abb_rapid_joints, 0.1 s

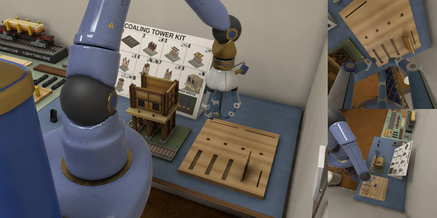R joints -9 32 -43 118 29 43 96, 408 -187 170, -3 -2 -100, -86 -51 4, 33, tips 0 -25 147, 21 12 147, -21 12 147. Torso joints 572. Base. Camera -407 -372 733, 76 33 -56, 41 -91 1
MoveAbsJ [-8.7,31.9,-43.4,117.9,29.2,42.5,96.5], vmax, fine, tool0;
g_MoveTo 33.2;
Set_thumb [0.0,-24.9,146.8];
Set_index [21.3,12.1,146.6];
Set_middle [-21.2,12.0,146.5];
Set_torso [572.2];
Set_base [0.0,0.0,0.0];

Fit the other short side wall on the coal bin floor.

MoveAbsJ [2.5,36.5,-39.9,115.7,33.0,40.6,87.2], vmax, fine, tool0;
g_MoveTo 34.2;
Set_thumb [0.0,-25.3,146.7];
Set_index [22.1,12.4,146.6];
Set_middle [-21.9,12.2,146.5];
